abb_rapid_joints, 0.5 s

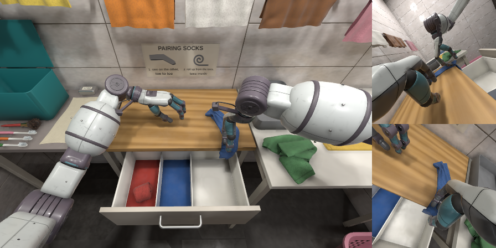R joints 92 53 -80 121 61 -86 73, 587 -164 873, -40 4 -91, 91 -10 -40, 30, tips 21 33 153, 30 83 155, 6 84 155. L joints 58 24 -22 91 94 -80 -61, 707 47 899, 0 -50 -87, 0 87 -50, 36, tips 21 -30 153, 30 -86 154, 6 -86 154. Torso joints 453. Base. Head 0 48. Camera 208 0 1409, 67 0 -74, 0 -100 0
T_ROB_R: MoveAbsJ [92.5,53.1,-79.8,120.6,61.1,-85.6,72.8], vmax, fine, tool0;
T_ROB_R: g_MoveTo 30.0;
T_ROB_R: Set_thumb [20.9,33.1,153.1];
T_ROB_R: Set_index [29.9,83.4,154.8];
T_ROB_R: Set_middle [6.2,83.6,154.7];
T_ROB_L: MoveAbsJ [57.6,24.1,-21.7,90.8,94.1,-79.9,-61.2], vmax, fine, tool0;
T_ROB_L: g_MoveTo 35.9;
T_ROB_L: Set_thumb [21.3,-29.8,153.0];
T_ROB_L: Set_index [30.0,-86.2,154.5];
T_ROB_L: Set_middle [5.9,-86.0,154.5];
Set_torso [453.4];
Set_base [0.0,0.0,0.0];
Set_head [0.0,47.9];

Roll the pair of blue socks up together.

T_ROB_R: MoveAbsJ [91.5,54.2,-80.4,124.1,54.4,-84.8,76.4], vmax, fine, tool0;
T_ROB_R: g_MoveTo 41.6;
T_ROB_R: Set_thumb [21.3,28.4,153.1];
T_ROB_R: Set_index [29.1,90.9,154.4];
T_ROB_R: Set_middle [5.3,89.9,154.4];
T_ROB_L: MoveAbsJ [57.6,24.1,-21.8,90.7,94.1,-79.9,-61.3], vmax, fine, tool0;
T_ROB_L: g_MoveTo 36.1;
T_ROB_L: Set_thumb [21.5,-29.5,153.1];
T_ROB_L: Set_index [30.0,-86.1,154.5];
Set_base [-0.1,0.0,0.0];
Set_head [0.0,47.8];
